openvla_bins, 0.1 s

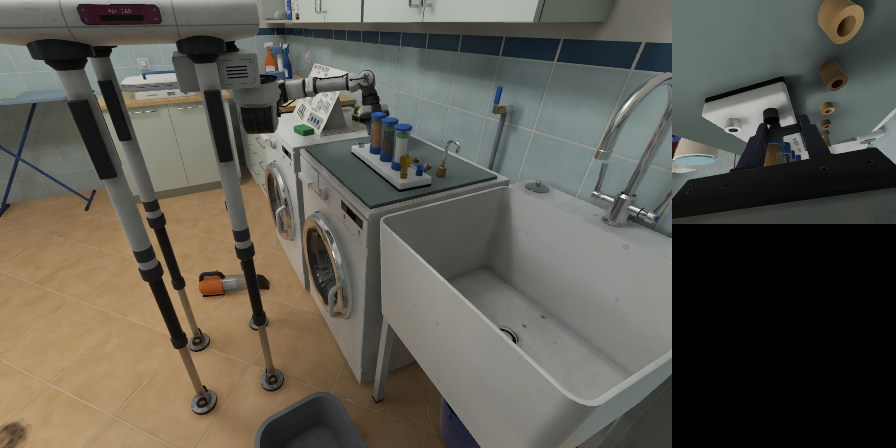R 164 -336 1247, 20 98 -1, 95 -19 26, 43. Base. Camera 1307, -1 -85 -53

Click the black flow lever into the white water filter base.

128 129 129 128 128 128 77 128 128 128
